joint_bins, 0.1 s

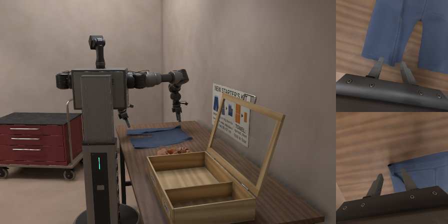R joints 94 59 -123 81 -63 -1 12, 499 -566 83, 3 -14 -99, -98 -20 0, 49. L joints 88 -15 -116 103 -49 -19 125, 342 -147 83, 7 -33 -94, -98 -20 0, 46. Torso joints 792. Base. Camera -2053 -383 717, 98 -3 -22, -4 -100 -1

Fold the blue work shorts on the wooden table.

123 127 128 125 132 128 128 114 121 130 127 127 127 123 123 107 127 128 128 128
